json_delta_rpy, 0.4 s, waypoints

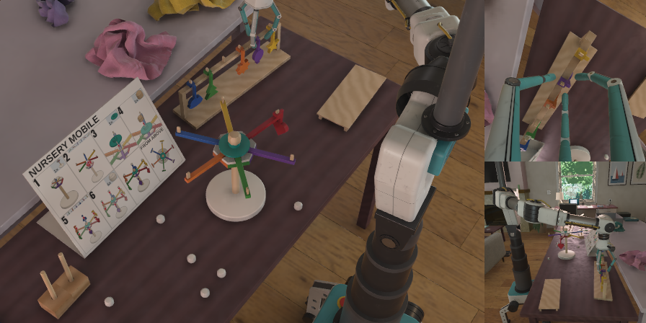R 644 -484 131, 4 -1 -100, -97 23 -4, 47, tips 0 -30 200, 26 15 200, -26 15 200. Base. Camera -123 904 1574, 31 -52 -79, -86 -50 -1

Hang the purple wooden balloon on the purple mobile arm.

{"arm": {"position": {"x": 0.4, "y": 0.1, "z": -2.3}, "rotation": {"roll": 0.0, "pitch": -0.1, "yaw": 0.0}, "grip": 0.21, "thumb": {"thumb_x": 0.0, "thumb_y": 5.4, "thumb_z": 0.0}, "index": {"index_x": -5.0, "index_y": -3.0, "index_z": 0.0}, "middle": {"middle_x": 5.0, "middle_y": -2.0, "middle_z": 0.0}}}
